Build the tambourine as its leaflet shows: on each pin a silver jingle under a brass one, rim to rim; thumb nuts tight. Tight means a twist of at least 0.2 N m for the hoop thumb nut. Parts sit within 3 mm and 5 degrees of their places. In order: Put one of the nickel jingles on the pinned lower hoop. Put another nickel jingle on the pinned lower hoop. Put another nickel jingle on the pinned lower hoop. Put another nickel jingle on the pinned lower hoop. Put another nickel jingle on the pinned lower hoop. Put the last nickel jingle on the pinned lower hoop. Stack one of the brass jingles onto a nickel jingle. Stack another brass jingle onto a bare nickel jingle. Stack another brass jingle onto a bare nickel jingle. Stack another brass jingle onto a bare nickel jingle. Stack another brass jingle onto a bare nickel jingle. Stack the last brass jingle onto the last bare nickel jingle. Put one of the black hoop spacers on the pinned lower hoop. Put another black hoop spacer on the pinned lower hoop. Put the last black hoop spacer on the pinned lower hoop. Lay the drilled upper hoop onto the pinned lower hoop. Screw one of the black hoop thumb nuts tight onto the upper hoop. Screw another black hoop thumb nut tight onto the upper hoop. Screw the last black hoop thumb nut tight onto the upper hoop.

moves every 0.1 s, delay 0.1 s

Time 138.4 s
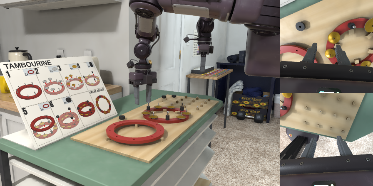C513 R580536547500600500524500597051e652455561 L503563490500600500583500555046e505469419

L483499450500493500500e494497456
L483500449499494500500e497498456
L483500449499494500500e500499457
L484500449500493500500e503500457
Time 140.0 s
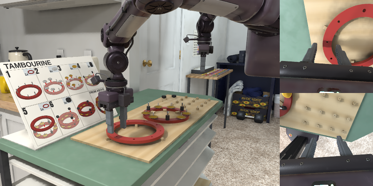C513 R580536547500600500524500597051e652455561 L481568430500600500565500576046e508472367

hold
L501499501
L501499502
hold
hold
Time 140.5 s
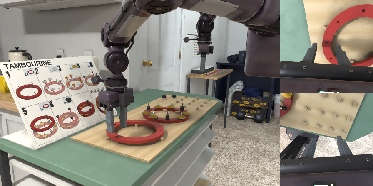C513 R580536547500600500524500597051e652455561 L481568431500600500565500576046e508472367

hold
L501508499
L501516499e497501506
L501518500e496504508
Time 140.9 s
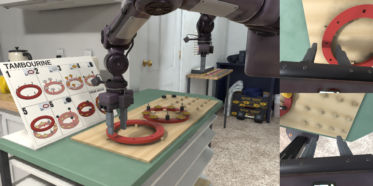C513 R580536547500600500524500597051e652455561 L482571431500600500565500576046e508473367

L501515501e497507506
L501510500e498504504
L501503499
hold
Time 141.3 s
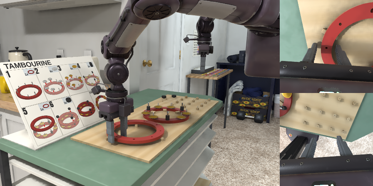C513 R580536547500600500524500597051e652456561 L481577431500600500565500576046e507475369

L501499499500500500460
L501499500500500500460
L501499500500500500460
hold
L501499499500500500468
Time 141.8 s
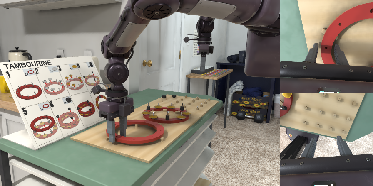C513 R580536547500600500524500597051e652456561 L482577431500600500565500576032e506474369

hold
L501498499
L501491500
L501483500
L502474501
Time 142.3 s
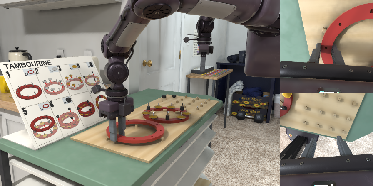C513 R580536547500600500524500597051e652456561 L482575431500600500565500576027e507474369

L504470505
L512479517
L520491530e492493521
L523498536e490494528
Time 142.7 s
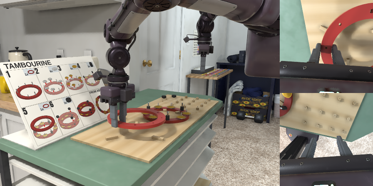C513 R580535546500600500524500597051e652456561 L484565434500600500565500576027e507471369

L523499537
L524499536
L524499536
L524499536
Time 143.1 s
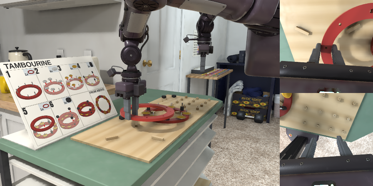C513 R580536547500600500524500597051e652455561 L494565451500600499565501576027e503469382

L524499536e496500534
L524500536e498499536
L523500536e500501537
L523499535e502502536
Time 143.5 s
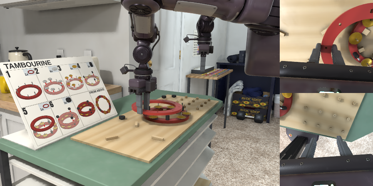C513 R580536547500600500524500597051e652455561 L504565467500600499565501576027e502470398

L522499533e504502535
L518499526
L513499517
L506499508
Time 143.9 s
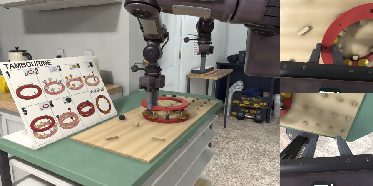C513 R581536547500600500524500597051e652455561 L514565481500600499565501576027e503470413

hold
hold
L500499498501501500500
L501499499
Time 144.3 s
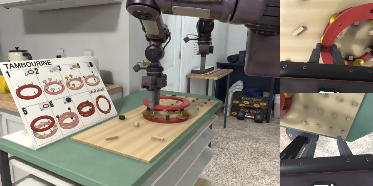C513 R580536547500600500524500597051e652455561 L515565484500600499565500576027e504471415

hold
L501501499501499499500
L500504498
L500505498
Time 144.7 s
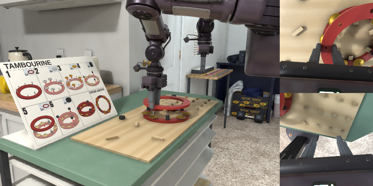C513 R581536547500600500524500597051e652455561 L515565484500600500565500576027e504471415

L500505498500500500500
L501505499
L501505499
L500505499
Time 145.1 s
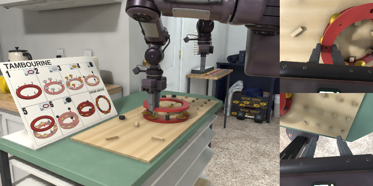C513 R580536547500600500524500597051e652455561 L515568484500600500565500576027e504473415

L500504499
L501504498
L501505498
L501505498
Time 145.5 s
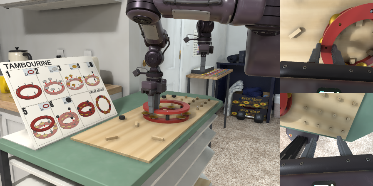C513 R580536547500600500524500597051e652455561 L515570484500600500565500576027e504474416

hold
L500500499
hold
hold
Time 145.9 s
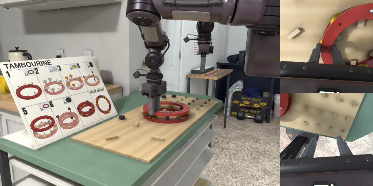C513 R580536547500600500524500597051e652455561 L515572484500600500565500576027e504475416

hold
hold
hold
L501499498
hold
hold
L500499498500500500517
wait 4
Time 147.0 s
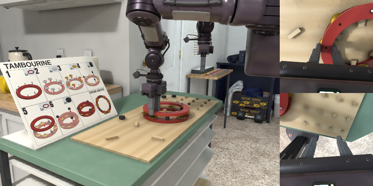C513 R580536547500600500524500597051e652455561 L515572483500600500565500576027e504475416

hold
L501499499
L501493499
L498485499500501500496
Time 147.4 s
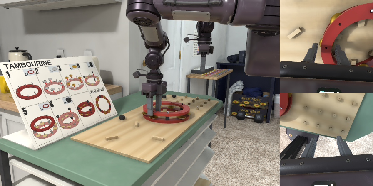C513 R580536547500600500524500597051e652455561 L515572483500600500565500576044e504475416

L488479500500504500500
L477479502500508500500e502485501
L464486504500512500500e503486505
L455495505500515500500
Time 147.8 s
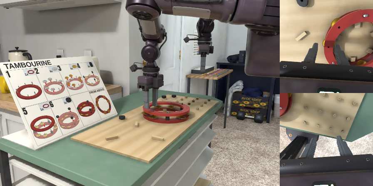C513 R581536547500600500524500597051e652455561 L510564484500600500570500572040e504470415

L451500505500516500500
L453502505501516501500
L463509504501513501500
L475516501500509501500
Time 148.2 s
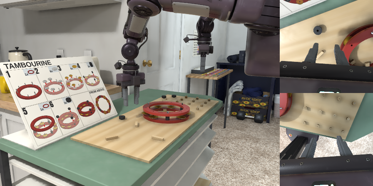C513 R580536547500600500524500597051e652455561 L489563487500600500585500553040e505468419

L487518500
L496516499
L500509499
L500502498500500500500
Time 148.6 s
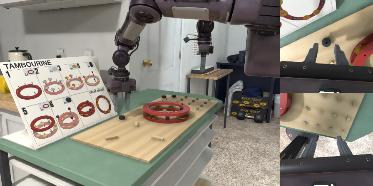C513 R580536547500600500524500597051e652455561 L482571488500600500589500546040e506473423

L500499498
hold
L501500499
L501506499501497500500
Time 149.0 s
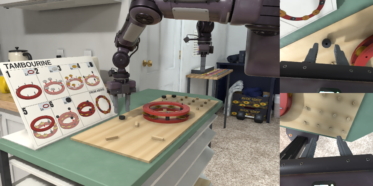C513 R580536547500600500524500597051e652455561 L482571488500600500589500546040e506473423

L501512498501494500500
L501515498500493500500
L500514499500493500500
L501509499
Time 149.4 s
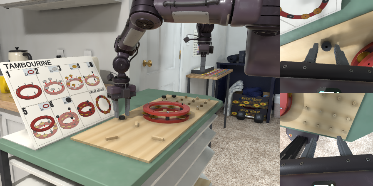C513 R580536547500600500524500597051e652455561 L482577488500600500584500554040e506476424

Le501500504
hold
L501498498500500500477
L500499498
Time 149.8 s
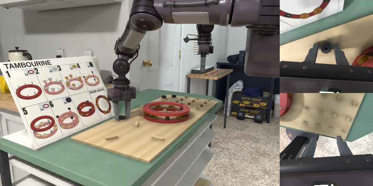C513 R581536547500600500524500597051e652455561 L482578488500600500583500555040e506477424

hold
hold
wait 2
L501498499
L501492499
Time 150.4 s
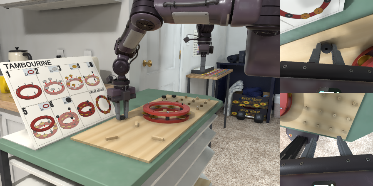C513 R580536547500600500524500597051e652455561 L482578488500600500583500556026e506477425

L501483499
L503470497
L508462496
L523471493
